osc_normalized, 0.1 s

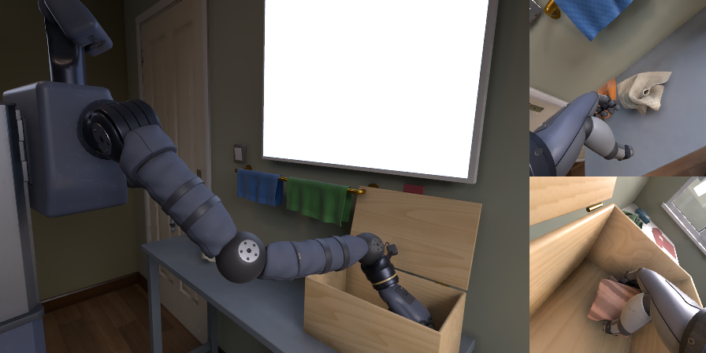R 447 -684 41, 0 1 -100, -9 -100 -1, 71, tips 15 5 125, 21 88 126, 4 94 125, -13 89 122, -27 89 109. L 454 139 130, 0 -1 -100, -99 14 0, 73, tips 15 -3 125, 21 -91 126, 4 -91 125, -12 -92 122, -28 -93 108. Camera -224 -815 506, 77 62 -15, 63 -77 1

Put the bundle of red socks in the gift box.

[-0.002, 0.008, 0.003, 0.000, 0.000, 0.000, -0.47, 0.000, 0.015, 0.000, 0.000, 0.000, 0.000, 0.000, -0.010, 0.000, -0.001, -0.017, -0.001, 0.001, -0.012, 0.001, 0.000, 0.000, 0.000, 0.000, 0.000, 0.000, -0.52, 0.000, 0.000, 0.000, 0.000, 0.000, 0.000, 0.000, 0.000, 0.000, 0.000, 0.000, 0.000, 0.000, 0.000, 0.000]
